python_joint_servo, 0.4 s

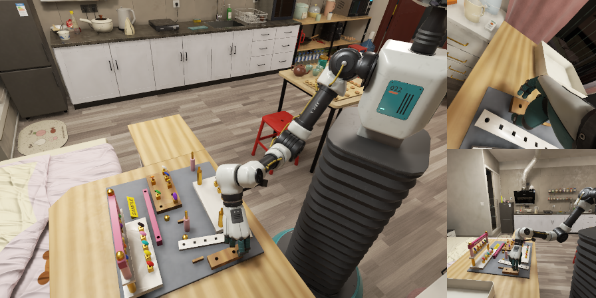R joints 21 14 87 41 -82 -45, 519 -246 59, -1 0 -100, 69 73 0, 43, tips 15 18 125, 24 76 125, 7 76 125, -10 40 66, -21 39 59. Torso joints 452. Base. Camera 950 -52 801, -66 -42 -62, -57 82 5
arm.servo_j([0.371, 0.252, 1.512, 0.713, -1.435, -0.784])
arm.gripper.move(0.043)
arm.move_thumb(0.015, 0.018, 0.125)
arm.move_index(0.024, 0.076, 0.125)
arm.move_middle(0.007, 0.076, 0.125)
arm.move_ring(-0.010, 0.040, 0.066)
arm.move_little(-0.021, 0.039, 0.059)
torso.move(0.452)
base.move(0.000, 0.000, 0.000)

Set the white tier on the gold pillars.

arm.servo_j([0.525, 0.365, 1.234, 0.840, -1.387, -0.945])
arm.move_little(-0.021, 0.039, 0.060)
